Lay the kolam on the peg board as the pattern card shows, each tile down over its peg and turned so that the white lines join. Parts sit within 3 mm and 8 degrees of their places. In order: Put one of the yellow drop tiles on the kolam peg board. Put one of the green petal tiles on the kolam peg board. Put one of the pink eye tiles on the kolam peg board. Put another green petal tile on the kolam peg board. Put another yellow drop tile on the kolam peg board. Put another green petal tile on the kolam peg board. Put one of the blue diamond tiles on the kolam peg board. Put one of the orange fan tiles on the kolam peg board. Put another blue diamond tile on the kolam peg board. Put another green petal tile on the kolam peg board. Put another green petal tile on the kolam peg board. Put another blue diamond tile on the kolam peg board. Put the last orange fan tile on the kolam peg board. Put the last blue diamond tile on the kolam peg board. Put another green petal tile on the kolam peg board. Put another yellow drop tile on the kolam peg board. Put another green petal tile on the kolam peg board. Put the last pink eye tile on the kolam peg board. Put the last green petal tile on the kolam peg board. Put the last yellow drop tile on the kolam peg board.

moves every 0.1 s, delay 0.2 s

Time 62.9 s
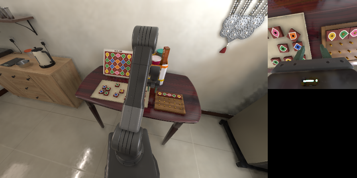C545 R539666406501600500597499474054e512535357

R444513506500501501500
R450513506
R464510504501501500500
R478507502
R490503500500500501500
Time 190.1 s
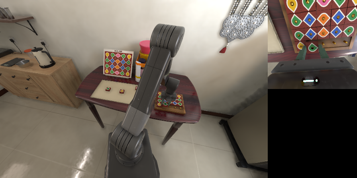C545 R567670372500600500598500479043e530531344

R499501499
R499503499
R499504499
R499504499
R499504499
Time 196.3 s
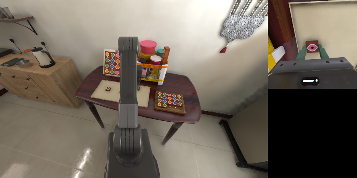C545 R510679429500600500484500401043e494549372

hold
R500485499
R501471499500499500500
R506469494500496500500
R513475487500492500500
R526481477500484500500
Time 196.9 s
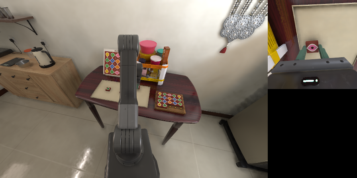C545 R510672429500600500484500401043e494545368

R537487466500476500500
R545494459500472500500
R548498457500469499500
R550500456500468499500
R550499455500468499500
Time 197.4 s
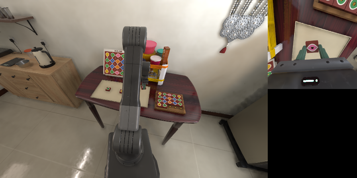C545 R526663415499600500519501402043e503535358

R549501455499468499500
R549503456499468499500
R549506456500468500500
R549507455500469500500
R547508458500471499500
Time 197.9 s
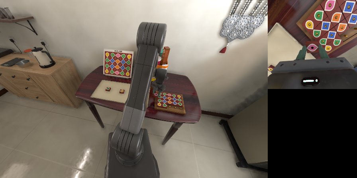C545 R553664391500600500572500430043e519530349

R541508462499473499500
R529507472499480499500
R518504483500488499500
R508502493500494499500
hold
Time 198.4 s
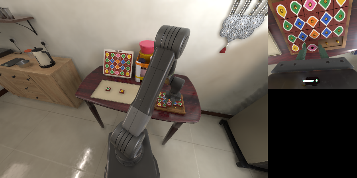C545 R576669371499600500596501474043e535532342

hold
hold
hold
R499501500
R499504500
R500505500
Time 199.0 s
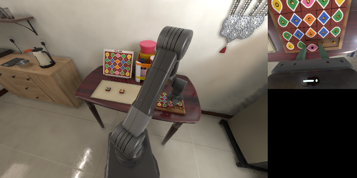C545 R578669369500600500598500479043e536533342

R500505500
R499505500
R499505500
R499506499
R499503499
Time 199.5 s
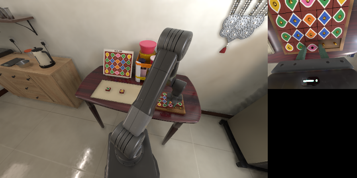C545 R578672370500600500598500479043e537534343

R499501499
R499500500
hold
hold
R499499499500500500514
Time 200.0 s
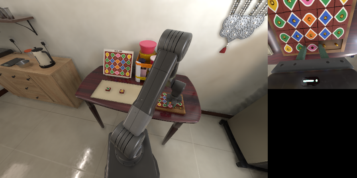C545 R578674370500600500598500479043e538536345

R499499499500500500511
hold
hold
hold
hold
hold
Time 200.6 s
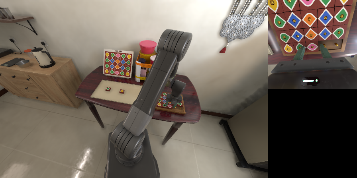C545 R578674370500600500598500479054e538535345

hold
R498491500
R494483501
R481481506
R467484512
R453489518
R444493521
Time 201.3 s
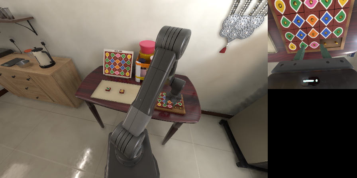C545 R574669371500600500598500479054e533532343

R439496523
R438499524
R437500523
R437499523
R437499523
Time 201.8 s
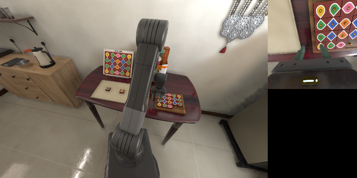C545 R545665383500600500598499479054e514527346

R438500524
R438500524
R437500524
R437500524
R438499524
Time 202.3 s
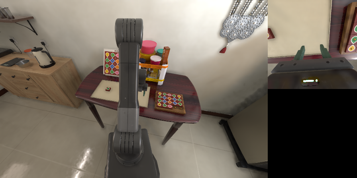C545 R511665396501600500598499479054e494528350

R438499523
R438500524
R438503524
R438506524
R438509524
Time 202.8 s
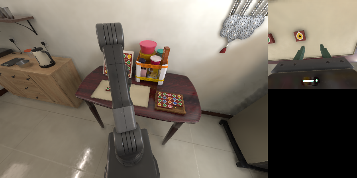C545 R477665409501600500598499479054e475532354

R439512524
R442514522
R448514520
R463511514
R478507509
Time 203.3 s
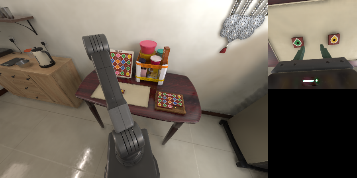C545 R444671422501600500598499479054e457545360

R491502504
hold
hold
hold
hold
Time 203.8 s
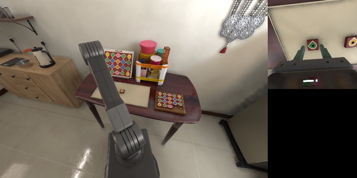C545 R432675426500600500598500479054e450551362

hold
R502500499
hold
R502499500
hold
R501499499
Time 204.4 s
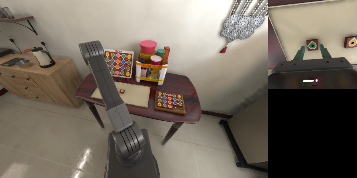C545 R433675426500600500598500479054e451551362

R501500499
R501504499
R501508499500499500500
R501508499
R501505499
R501502499
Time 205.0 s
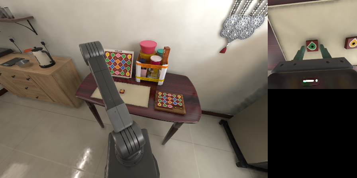C545 R433677426500600500598500479054e450552363

hold
R501499499500500500480
hold
hold
hold
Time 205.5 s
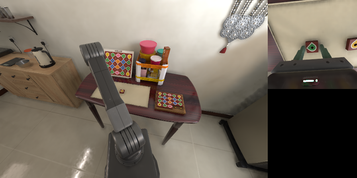C545 R433678426500600500598500480054e450553363

hold
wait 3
R501485499
R502471499
R508468496
R518474493
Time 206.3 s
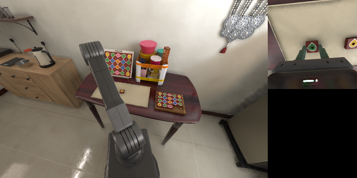C545 R433674426500600500598500480043e451552362

R534481488
R549488482
R558494477
R562497475
R564499475
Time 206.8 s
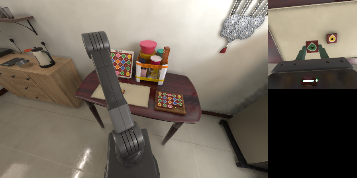C545 R450664420500600500598500480043e460540356

R564499475
R564499475
R564499475500501500500
R563500475
R563500476500500499500
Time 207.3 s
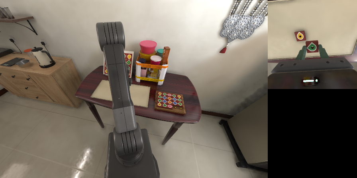C545 R485663407499600500598501480043e478531352

R564499476
R564499476
R564500475
R563500475
R563499476
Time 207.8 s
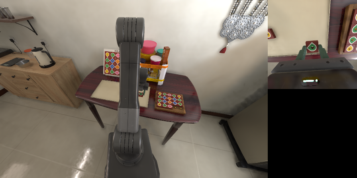C545 R519663393499600500598501479043e497526349

R564499476
R564501476
R564503476
R564506476
R563508476
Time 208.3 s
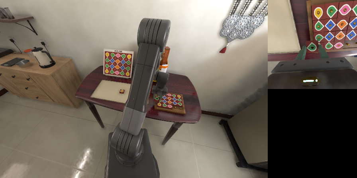C545 R554664380499600500598501479043e518527344

R560508477
R554508480
R539507485
R523504491
R510501496
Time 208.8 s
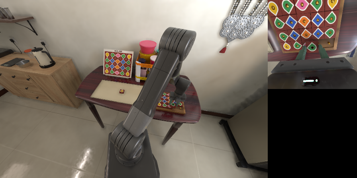C545 R585668368499600500598501479043e538533341

hold
R500500500
R500500500500501500500
hold
hold
